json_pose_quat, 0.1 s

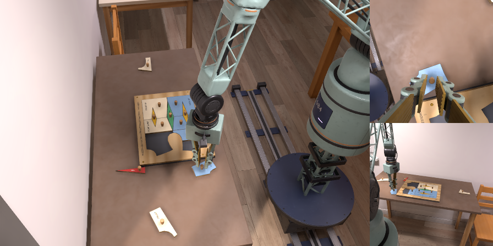R 692 172 59, 0 0 -100, 93 -38 0, 21. Camera 879 925 1123, -10 -67 -74, -99 15 0
{"arm": {"position": [0.692, 0.172, 0.059], "rotation": [0.000, -0.829, -0.559, 0.003], "gripper": 0.021}}

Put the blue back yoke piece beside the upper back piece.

{"arm": {"position": [0.693, 0.171, 0.057], "rotation": [0.001, -0.829, -0.559, 0.002]}}
